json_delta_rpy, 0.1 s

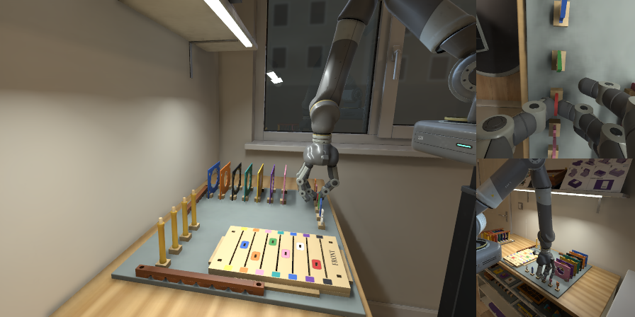R 350 -229 57, 0 0 -100, 97 -24 0, 0, tips 0 -12 176, 30 37 178, 0 10 176, -30 37 178. Base. Camera 652 612 361, -3 -98 -21, -100 3 1

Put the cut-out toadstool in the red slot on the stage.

{}
